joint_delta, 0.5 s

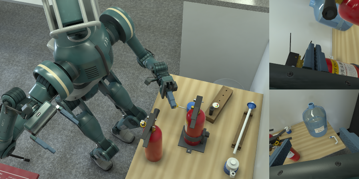R joints 0 72 66 136 90 -93 -152, 335 -381 487, 89 10 -44, 10 -99 -2, 110. L joints 11 17 -21 128 -150 43 -86, 490 47 279, 78 -62 -5, -11 -6 -99, 3. Torso joints 347. Base. Camera 860 -541 1321, -43 43 -80, 78 62 -9

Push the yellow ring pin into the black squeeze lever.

L512498484480463458462497
